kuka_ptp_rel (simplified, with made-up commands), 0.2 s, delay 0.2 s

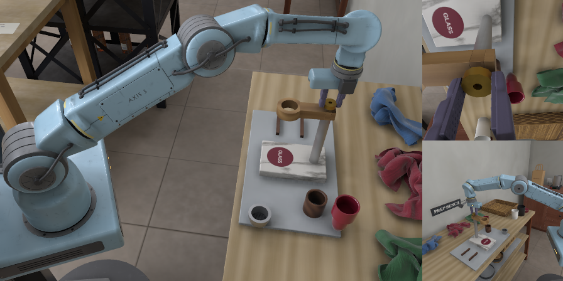R joints -4 59 -14 42 -17 96 75, 752 -7 260, 0 0 -100, 94 -34 0, 29. Torso joints 584. Base. Camera 243 -598 890, 21 65 -73, 95 -31 -1

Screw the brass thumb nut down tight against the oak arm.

PTP_REL {A1 -1.27, A2 -0.49, A3 -3.40, A4 1.90, A5 2.90, A6 -0.51, A7 20.73}
GRIP(19.0)
